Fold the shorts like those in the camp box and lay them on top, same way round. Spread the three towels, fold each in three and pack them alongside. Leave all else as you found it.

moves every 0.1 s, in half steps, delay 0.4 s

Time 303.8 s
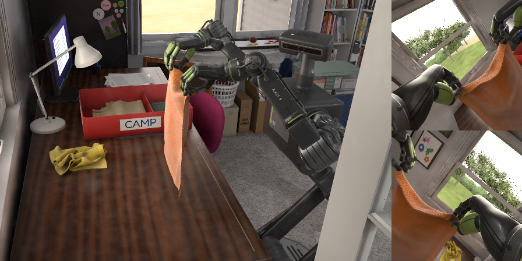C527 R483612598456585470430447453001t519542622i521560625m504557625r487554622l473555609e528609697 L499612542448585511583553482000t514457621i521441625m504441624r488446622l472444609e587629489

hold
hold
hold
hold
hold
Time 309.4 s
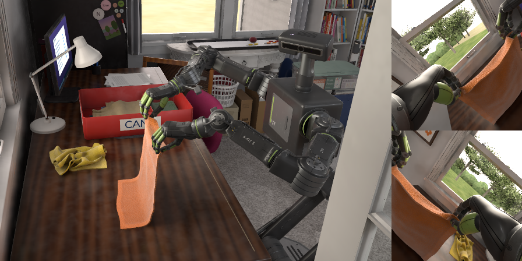C527 R464663597462589476425455452001t519542622i521560625m504557625r487554622l473555609e516630696 L481662536455589506588545487001t514457621i521441625m504441624r488446622l472444609e584650487

R556560517507494490500 L553560518499508488500
R554560516507494490500 L551562517498508486500
R551562515508494488500 L551562517497510488500i499508498
R549564514508494488500e499516506 L551564515497510488500t502492497
R550566516509494491500e499516502 L551566515495510487500
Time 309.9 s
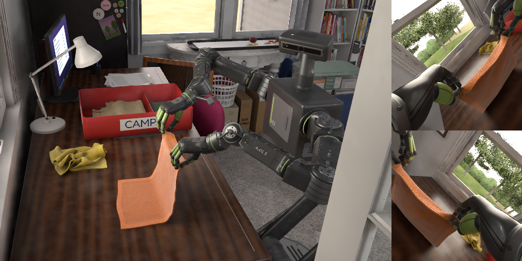C527 R480679601471594480423465446001t519542622i521560625m504557625r487554622l473555609e517635701 L497679541465593507592535481001t515457621i521441625m504442624r488446622l472444609e593653483

R550566516509494491500 L549566514495510487500t502491497m501503499
R549566514508492488500 L548566516497510488500m501504499r500501500l500501500
R547564513508492488500 L546564515497510488500i500508497
R544562514509494491500 L546560515497510488500t502490497
R544556514509494491500 L544556514496508489500
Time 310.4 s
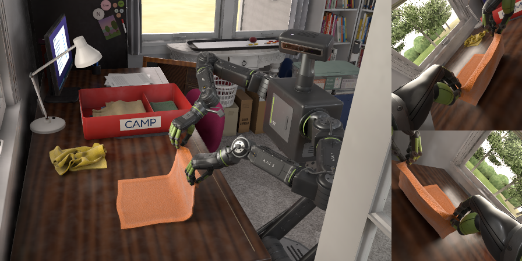C527 R492695605480597485424475441001t519542622i521560625m504557624r487554622l473555609e517640702 L509695544476597506593525472001t514458622i521442625m504442624r488446622l472444609e598657482

R545550512506494492500e497518497 L544552514496508489500e506506501
R545546512505494494500 L542546513495508491500i499509497m500504499r500501500l501501500
R542544513505496494500 L542544513497506492500t501490496
R541542512505496494500 L542542515497506492500i499510497
R539540511504496495500 L540538514496506494500t502489496m500504498
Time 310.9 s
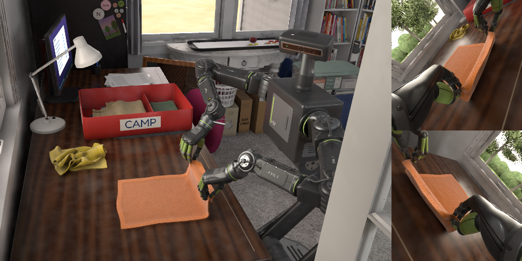C527 R504712608490599492426487434001t519542622i521560625m504556624r487554622l473555609e517648703 L522712548487599505592514464000t515457622i522442625m504442625r488447622l472445609e602661482

R534532512504498495500 L534530512498504495500
R529524509504498495500 L529524509498504495500m500504498r500501500l500501500
R521516507 L521516507
R515510505501498498500 L515510505499502497500
R509504504 L507504503
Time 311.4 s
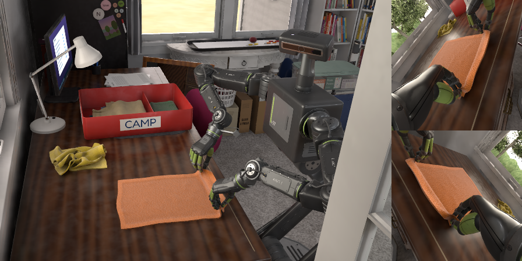C527 R516724612495600496428494431001t519542623i521560625m504556624r487554622l473555609e516654702 L533724551494600502591506458000t515458623i521442626m504443625r488447622l473446609e604664482

R504500502 L504500502
hold
hold
hold
hold
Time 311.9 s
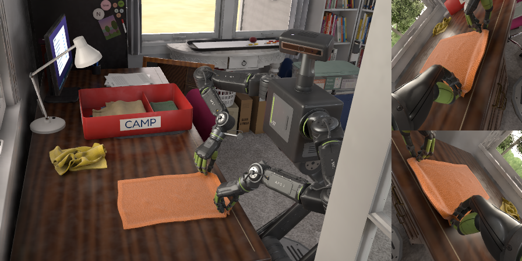C527 R520728613498600497428497430001t520542623i521560625m504556624r487554622l473555609e516657701 L537728553497600502590503456000t515458623i521442626m504443625r488448622l473446609e606666482

R502504501t497509496i500491497m500498499l499501500 L502504501t501490496i499509497m500503499r499499500l500499500
R502510501t496501499i500497499m500502500r500505500l499505501e498502495 L502510501t501498499i499504499m500499500r499495500l499495500
R502510501t496486502i500508500m500512501r500515500l499514501 L502510501t500514502i500491500m500489501r499483501l499484500
R499506502t496488502i500505500m500508501r500511500l500507500 L500506500t500511502i500495500m500494501r500490500l499490500
Rt497478501i500516500m500516500r500513500l501515500 Lt500523501i500483500m500486500r501488499l501487500
Rt499486500i500511500m500510500r500510500l501510500 Lt500515500i500488500m500489500r501491499l501490500
Rt499491500i500508500l501510500 L501498503t500510500i500491500r500490500l501490500
Rt500498500l500504499 Lm500496500
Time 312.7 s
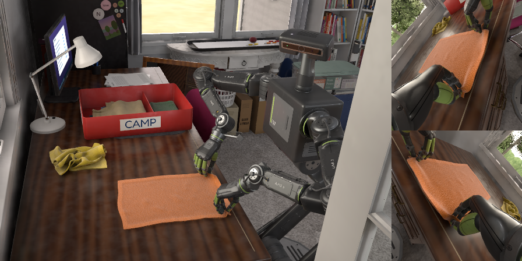C527 R520729613498600497428497430007t518539623i521560625m504560625r487559622l472561610e516658701 L537730552497600502590503456004t515460623i521442625m504441625r487443622l472441610e606666482

R502498501
hold
hold
hold
R502496501
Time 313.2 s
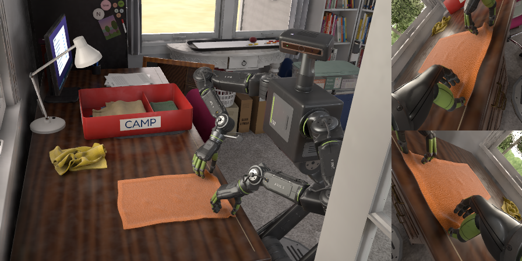C527 R520730613498600497429497430041t515519624i521575625m504575625r487574622l473576609e516658701 L537730553497600502590503456040t515481625i521426626m504425626r487426622l473424610e605666482

L502496501
R502494501 L502494501
R502492501 L502490501
R502486501 L502486501
R501480503 L502480501
R499472502 L500472500
R496466500t500495500i500505500m500505500r500505500l500505500 L496464500t500505500i500495500m500495500r500495500l500495500
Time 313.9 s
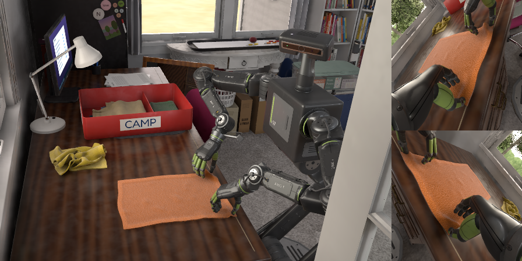C527 R520729613498600497429497430040t515519624i521575625m504575625r487575622l472577609e516658701 L537730553497600502590503456040t515481625i521426626m504425625r487426622l473424610e605666482

R487462500500506500500 L486462502499494502500
R473460501500510500500 L474460503500486500500r500495500
R455452501502516501500e500462500 L454450503500476500500
R440444501502522501500e499454497 L440442501498470499500
R431448497500524500500e499462493 L432448499499468497500
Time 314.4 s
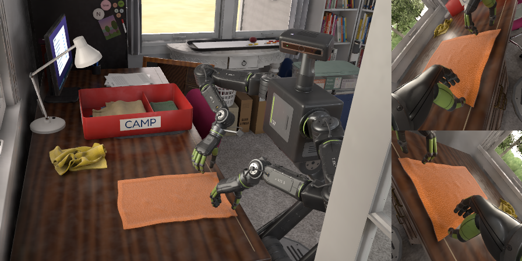C527 R518722613498600497427496431047t515516624i521578625m504578625r487578622l472580609e516653702 L535722552497600502591504458047t515484625i521422626m504422625r487422622l473420610e605664482

R426458492501522498500e495472487 L427460495500468500500e433486520
R424474487501520498500e490484478 L424476489500468500500
R423488482500520500500e486492469 L420488483500468500500
R417498479499520502500e485498466 L417496479500470500500
R411498474499518502500e483498457 L412496477499472502500
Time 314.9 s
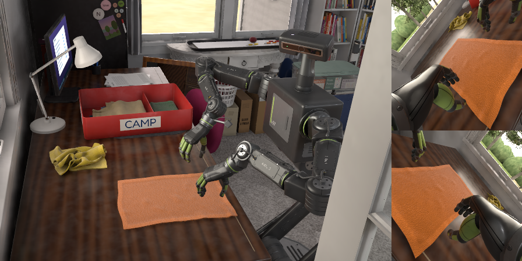C527 R502709612498600499416498446050t515514624i521579625m504580625r487579622l472581609e516644701 L519710552497600501599503483050t515486625i521421626m504421625r487420622l473419610e589661485

R407496472500516500500 L406498474499472502500
R405496471500516500500 L404496473499472502500
R421498476499514502500 L421498476500476500500
R443498480499510502500 L442496482500484500500
R472496489499506502500 L472496489499492502500
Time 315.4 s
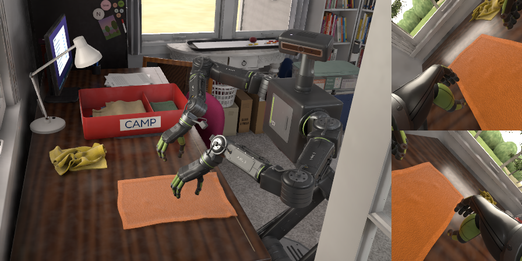C527 R481708607498600499408498460050t515514624i521580625m504580625r487579622l472581609e513642693 L498708547498600500600502508050t515486625i521421626m504421625r487420622l473419610e577661491

hold
hold
L502498501
R501502503 L500502500
R500512500 L497510501
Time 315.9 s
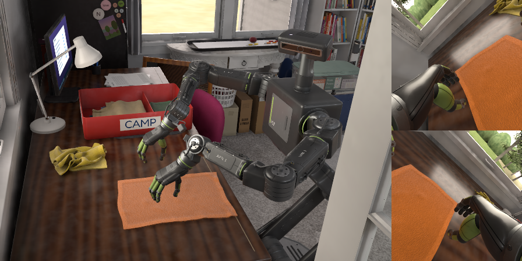C527 R465708601499600499405498469050t515514624i521580625m504580625r487579622l472581609e509644683 L482708541498600500597502524050t515486625i521421626m504421625r487420622l473419610e566662499

R501522498500502500500e496506489 L496522500e497502503
R501536498500504500500 L494536499500502500500e495510506
R499546497 L492544498500504500500
R500552496500504500500 L490552498500506500500
R500550496500504500500 L490550498
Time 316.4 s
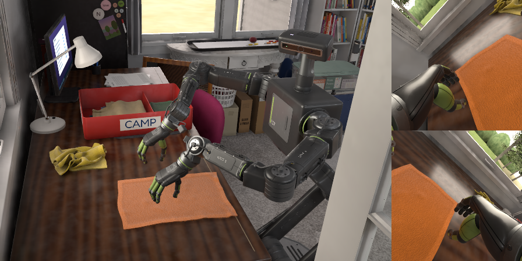C527 R465710601498600499405498469050t515514624i521580625m504580625r487579622l472581609e509644683 L481710542498600500597502524050t515486625i521421626m504421625r487420622l473419610e566662499

R499540497500504500500 L492540498500504500500
R501528498 L496528500
R502512501 L500514500
R502502501
hold
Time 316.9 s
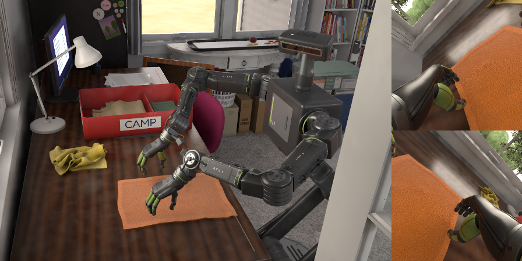C527 R464723600498600499404498473050t515514624i521580625m504580625r487579622l472581609e508650679 L479723541498600500598502520050t515486625i521421626m504421625r487420622l473419610e566667500

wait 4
R500496500
hold
hold
hold
R502510501 L500510500
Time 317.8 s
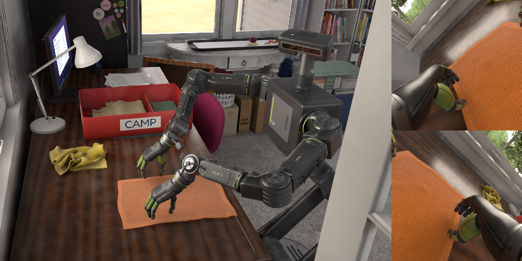C527 R464726600498600499404498473050t515514624i521580625m504580625r487579622l472581609e508653678 L478726541498600500598502520050t515486625i521421626m504421625r487420622l473419610e566669501

R502524501 L500522500
R502530501e499514488 L501530503
R502526501 L501526503
R502514501 L502514501
R504506502
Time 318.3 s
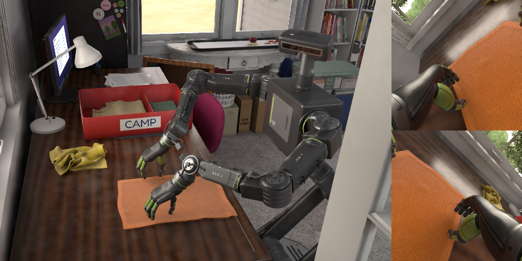C527 R464727600498600500404498473050t515514624i521580625m504580625r487579622l472581609e508653678 L478727540498600500598502520050t515486625i521421626m504421625r487420622l473419610e566670501

hold
Ri500499500
Rt500504500i500495500m500495500r500495500l500495500 Lt500495500i500505500m500505500r500505500l500503500
Lt501493500i500503500m500501500r500506500l500505500
Rr500496500 Lt501487498i500506499m500503499
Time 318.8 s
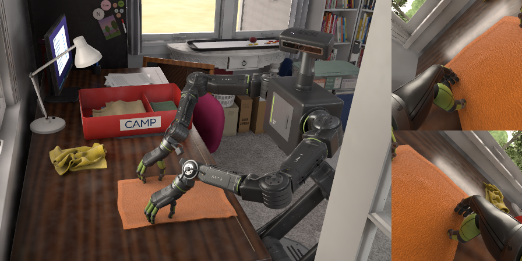C527 R464731600498600499404498473050t515515624i521580625m504580625r487579622l472581609e508656676 L478731541498600500598502520050t515486624i521421626m504420625r487420622l473419610e565672502

Rt501507500m499500500r500496500l500497500 Lt501481497i500508499m500504499r500504500l500504500
Rt501513498i500495499m500499499l500497500 Li500508499r500503500l500503500
Rt502518497i499492499m500497499r500497500l500497500 Lt501488498i500507499m500504500r500504500l500504500
Rm500496499r500498500l500497500 Lt500496499m500504500r500505500l500505500
Rt501507499r500497500l500497500 Lt500502501i500502500r500505500l500505500
Rt500500501m500497501r500496500l500496500 Lt499505502m500502501
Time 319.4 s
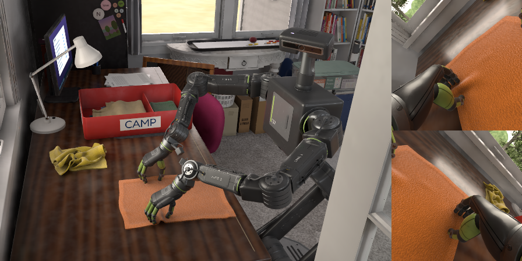C527 R464731600498600499404498473040t515520624i521575625m504575625r487573622l472575609e508656676 L478731541498600500598502520027t516470622i521429625m504426624r487427622l473425610e565672502

Rt499496501r500496500l500496500 Lt499505502r500503500l500503500
Rt499498501r500497500 L504504500t500502501i500501500m500501501
Rt500504500i500495500m500497500r500497500l500497500 Lt500499500i500502500m500502500r500502500l500502500
Rt500507498i500494499m500496499 Lt500498500i500503500m500503500
Rt500508498i500494499m500496499r500498500l500498500 Lt501492498i500506499m500504499r500501500l500502500
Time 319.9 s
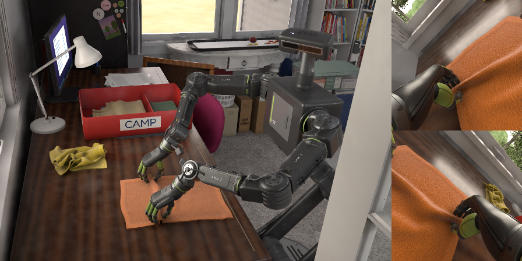C527 R464732600498600499404498473022t516532622i520568624m504571625r487568622l472570609e508656676 L478731541497600500598503519023t515468623i521432625m504430625r487433622l472431610e565672502

Rt500508498i500494499m500496500r500497500l501497500 Lt501490497i500507498m500504499r500502500
Rm500497500 Lm500504500l500502500
Rm500497500 Lt500494498i499504499r500502500
Rt500504499i500496499m500497500r500497500l500497500 Lt500496499l500502500
Li500504500m500502500r500502500
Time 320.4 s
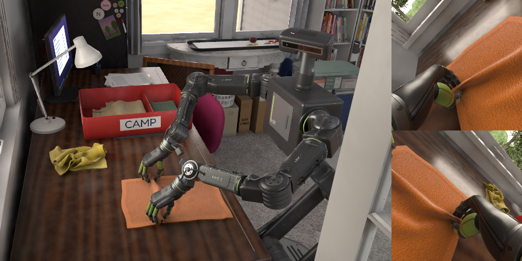C527 R464732600498600499404498473010t516539621i520562624m504566624r487564622l472566609e508656676 L478732541498600500598502519013t516463622i521436624m504434624r487436622l472434610e565672502

Rm500498500 Ll500502500
Rt500504499i500496499m500498500r500498500l500498500 Lt500496499
Li500504499m500503500r500501500
Ri500495499m500498500 Lt500495499r500501500l500501500
Rt500505499r500499500l500499500 Li500505499
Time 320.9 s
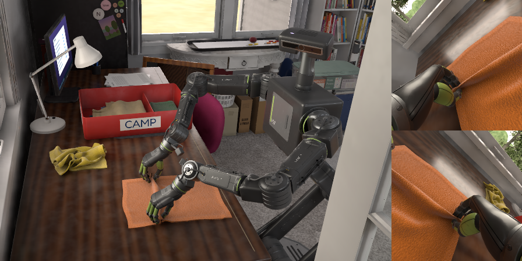C527 R464732600498600499404498473005t516541621i521560624m504562624r487560622l473562609e508656676 L478732541497600500598503519007t516459621i521439624m504436624r487439622l472437610e565672502

Lm500503500r500502500l500502500
Ri500495499m500498500r500499500l500499500 Lt500495499
Rt500506498i500494499r500499500l500499500 Lt500494498i499505498
R503494503m500497500r500498500l500499500 L506498501i499506498m500503499r500501500l500501500
R503486503i500493498l500498500 L506488501t500494498r500501500
R505470503t500507498m500497499 L507472499i500506499
R509456504r500499500 L509456500
R511444505l500499500 L514446502t500494498r500501500l500501500
R513438506499500502500t500507497i499493498m500497499r500499500 L516438503499500502500i500506498m501503499
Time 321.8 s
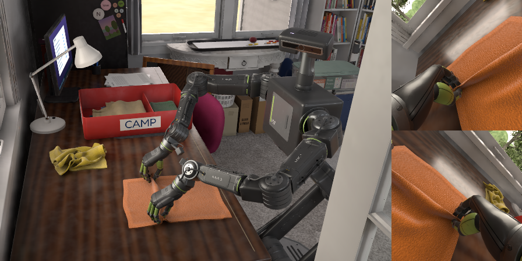C527 R464731600498600500404498473003t516542622i521559625m504560625r487557622l472559609e508655677 L478731541498600500598502520004t517458621i520440624m504438624r487441622l472440610e566671502

R518430504501500503500e504460515 L518430504t500493497r500501500
R522424506501500503500e505454513 L520424505499500502500
R522420506499500502500e507454514 L520418505
R520420505499500502500 L520418505499500502500t500493498
R515420505i500493498 L516420503499500502500e504458491
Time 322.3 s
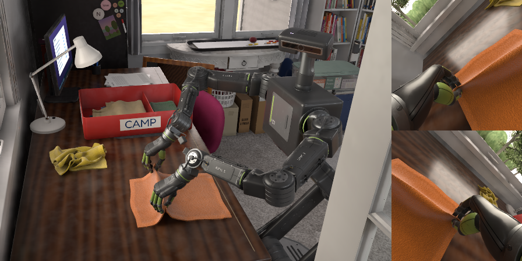C527 R466718601497600499404497473002t516542622i521560625m504559624r487556622l472558609e508650680 L481719541497600500598503520004t517459622i521440625m504439624r487443622l472440610e567667499

R511422505499500502500 L510422502499500502500
R504426502t501508497 L504426502499500502500l500501500
R500432500501500503500r500499500l500499500 L500430500499500502500m500503499
R496432500500500504500 L496432500500500504500r500501500
R494432499 L494434499
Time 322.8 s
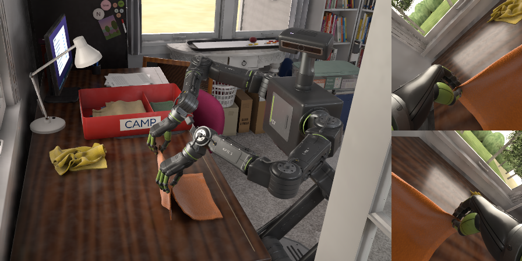C527 R471695602495600498404495473002t516542622i521559625m504558624r487555622l472557609e511637685 L485695542495600499598505520004t517458622i521440625m504439624r487443622l472441610e569655496

R490434498498500504500e507468494 L490432498498500504500i499507498
R488436497 L488434497
R484436497 L484436497498500504500
R479440497501500503500 L482440496t500493497
R482450496500500504500 L482450496501500503500
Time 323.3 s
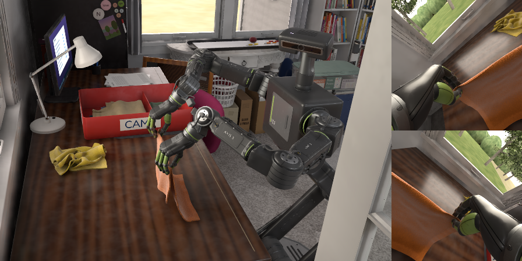C527 R470679602493600498404493473002t516542622i521559625m504558624r487555622l472557609e512631685 L484679542492600499598508520004t517458622i521440625m504439624r487444622l472442610e568650497

R488466497 L486466498501500503500
R494482499 L494482499e498488504
L500492500m500503499
R502496501
hold
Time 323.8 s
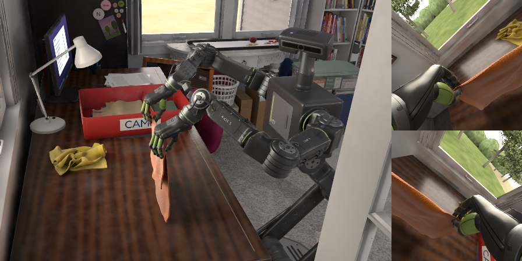C527 R464664600490600498404490473002t516542622i521559625m504559624r487555622l472556609e513624682 L478664540490599498598510519004t517458622i521440625m504439624r487444622l472442610e564642500

Lm500503499
hold
hold
hold
hold
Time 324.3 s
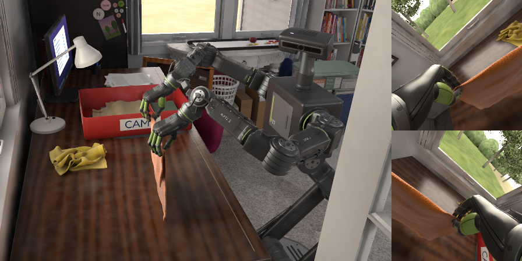C527 R464663600490599498404490473002t516542622i521559625m504559624r487555622l472556609e513624682 L478663540490599498598510520004t517458622i521440625m504439624r487444622l472442610e564641501

hold
hold
hold
hold
hold
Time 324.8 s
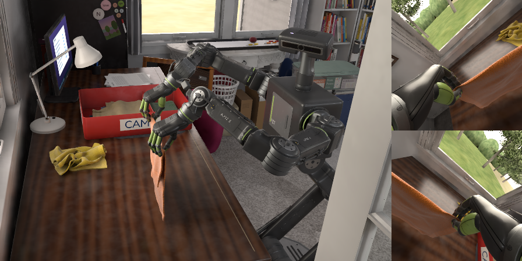C527 R464663600490599498404490473002t516542622i521559625m504559624r487555622l472556609e513624682 L478663540490599498598510520004t517458622i520440625m504440624r487444622l472442610e564641500

hold
hold
hold
hold
hold
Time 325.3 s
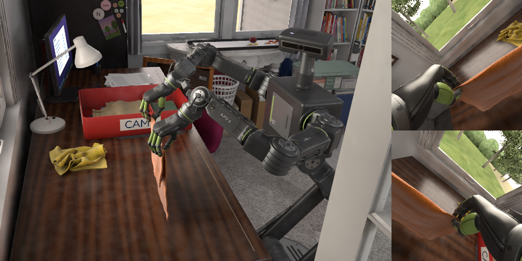C527 R464663600490599498404490473002t516542622i521559625m504559624r487555622l472556609e513624682 L478663540490599498598510520004t517458622i521440625m504440624r487444622l472442610e564641500

hold
hold
hold
hold
hold
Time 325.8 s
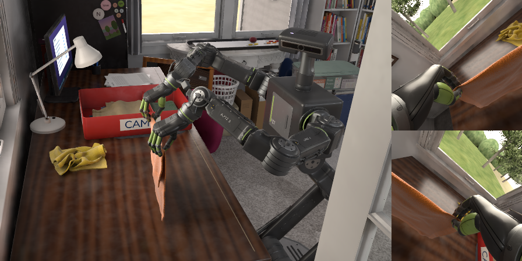C527 R464663600490599498404490473002t516542622i521559625m504559624r487555622l472556609e513624682 L478663540490599498598510520004t517458622i521440625m504440624r487444622l472442610e564641500

hold
hold
hold
hold
hold
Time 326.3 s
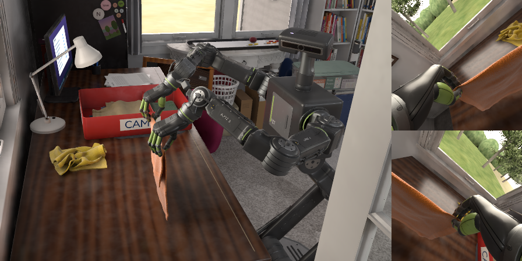C527 R464663600490599498404490473002t516542622i521559625m504559624r487555622l472556609e513624682 L478663540490599498598510520004t517458622i521440625m504440624r487444622l472442610e564641500

hold
hold
hold
hold
hold
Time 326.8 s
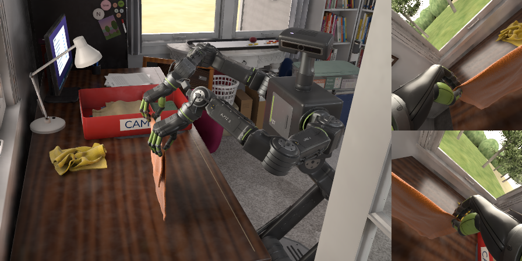C527 R464663600490599498404490473002t516542622i521559625m504559624r487555622l472556609e513624682 L478663540490599498598510520004t517458622i521440625m504440624r487444622l472442610e564641500

hold
hold
hold
hold
hold
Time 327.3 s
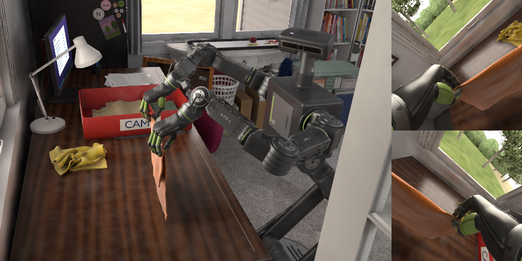C527 R464663600490599498404490473002t516542622i521559625m504559624r487555622l472556609e513624682 L478663540490599498598510520004t517458622i521440625m504440624r487444622l472442610e564641500

hold
hold
hold
hold
hold
hold
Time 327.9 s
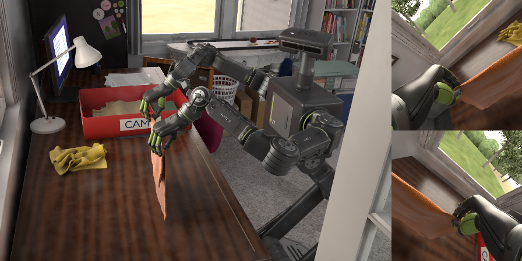C527 R464663600490599498404490473002t516542622i521559625m504559624r487555622l472556609e513624682 L478663540490599498598510520004t517458622i521440625m504440624r487444622l472442610e564641500

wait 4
R504498502 L504498502
R507504503 L508504502
R514512504 L514512502
R523520506499500497500 L524520505499500497500
R533524509 L532524508500500496500
R541526512502500496500e504502515 L541526510
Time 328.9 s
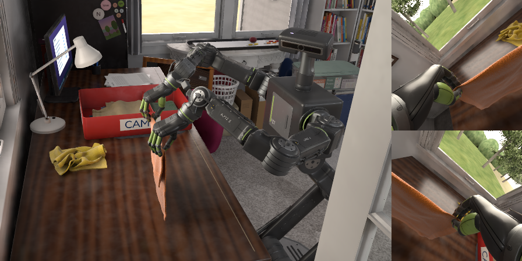C527 R464663600490599498404490473002t516542622i521559625m504559624r487555622l472556609e513624682 L478663540490599498598511520004t517458622i520440625m504440624r487444622l472442610e564641500

R547526513e504500515 L548526511501500498500
R550524512501500498500e504502515 L550524510501500498500
R550526512501500498500 L549526509502500496500
R547530513502500496500 L546532510
R543532511 L543532511500500496500
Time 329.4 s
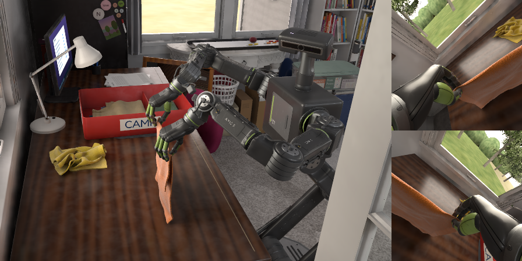C527 R472670602492600498404492473002t516542622i521559625m504559624r487555622l472556609e514625686 L486670542492600498598509519004t517459622i520440625m504440624r487444622l472442610e569645496

R541536512500500496500 L541534510500500496500
R541538512 L541536510
R541538512502500496500 L541538510501500498500
R540536510 L540538510502500496500e517508488
R538536509502500496500e497510501 L536536508500500496500e515508492
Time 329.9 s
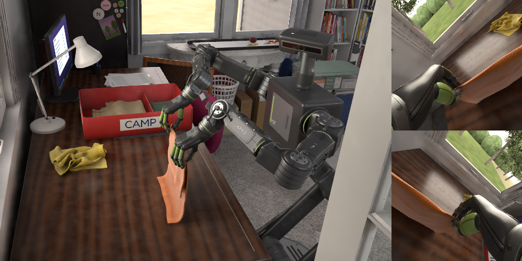C527 R484678605494600499404494473002t516542622i521559625m504558624r487555622l472556609e514628690 L498678545494600499598506519004t517459622i520440625m504440624r487444622l472442610e574649493

R535536510e497508501 L536534508500500496500
R535534510 L536534508
R535534510501500498500 L534534507501500498500
R533536509502500496500 L533536509502500496500
R531532510500500496500 L532532508
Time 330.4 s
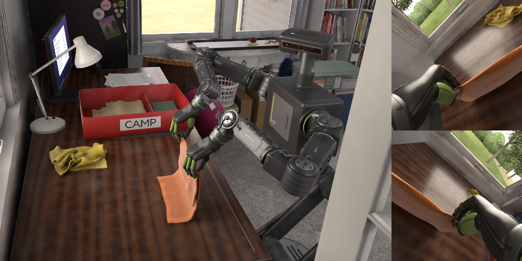C527 R494688607497600499404496473002t516542622i521559625m504558624r487555622l472556609e514631691 L508688547496600499598504519004t517459622i520440625m504440624r487444622l472442610e577651490

R525526507 L526526506499500497500
R517518506501502498500 L518518504499500497500
R509508504 L510508502
hold
hold
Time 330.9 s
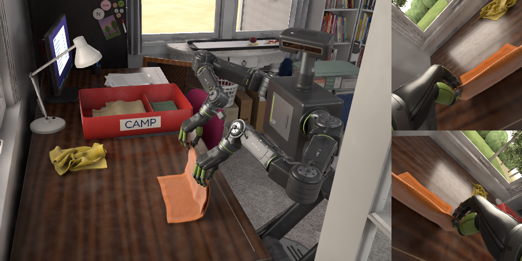C527 R503698610499600499404499473002t516542622i521559625m504558624r487555622l472556609e513636691 L517698550499600500598501520004t517459622i520440625m504440624r487444622l472442610e581657488

R502498501
hold
hold
hold
hold
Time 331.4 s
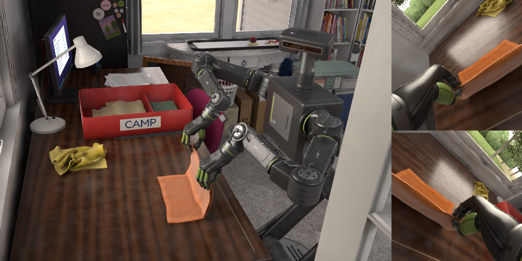C527 R505700610500600500403500474002t516542622i521559625m504558624r487555622l472556609e512636690 L519700550500600500598500520004t517459622i520440625m504440624r487444622l472442610e582657488

hold
hold
hold
R497502501 L496502498
R490508498501500498500 L491508496501500498500
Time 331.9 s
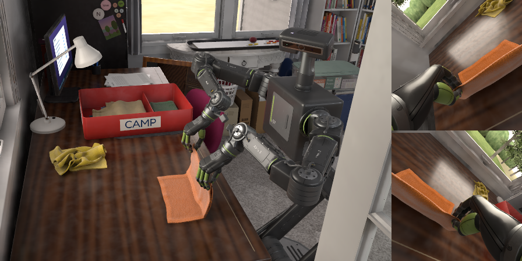C527 R505700610500600500403500474002t516542622i521559625m504558624r487555622l472556609e512636690 L519700550500600500598500520004t517459622i520440625m504440624r487444622l472442610e582657488

R481516493502500496500 L481516493502500496500
R473522492501500494500 L473522492500500496500
R467526491501498494500 L465526490501500494500
R460528490501500494500e495512491 L460528490501500494500
R458530491501500494500e495512487 L460530490501500494500
R458530491503500495500e494514489 L460532490501500494500
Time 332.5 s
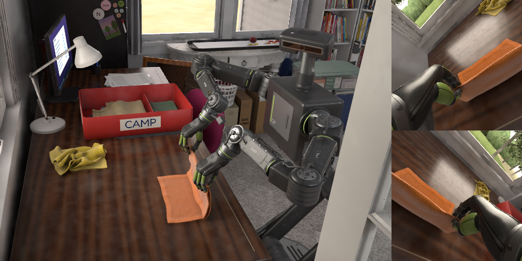C527 R502703609502600501403502474002t516542622i521559625m504558624r487555622l472556609e512637689 L516703549502600501598498519004t517459622i520440625m504440624r487444622l472442610e581658489

R460530492503500495500e493520486 L461530493503500495500
R462530491501500494500e494518489 L462528491503500495500
R464530492501500494500e494516484 L462528491501500494500
R464530492501500494500e494514480 L464530492501500494500
R464528492501500494500i500493497e494514480 L466528493501500494500
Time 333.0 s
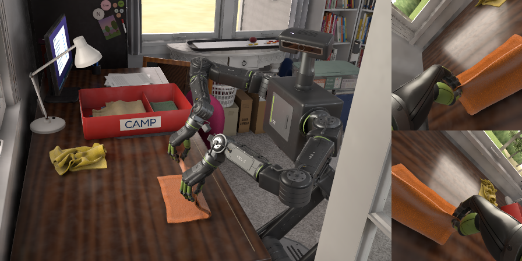C527 R491711606508600503404508474002t516542622i521559625m504558624r487555622l472556609e510641687 L505712546508600501598491519004t517459622i520440625m504440624r487444622l472442610e576661492

R466528493501500494500e494520480 L468530492501500494500
R468528492501500494500i500493498 L468528492501498494500
R468528492503500495500 L468528494501498494500
R476522495503500495500 L474522494503500495500
R482514496500500496500t500509497 L484514497
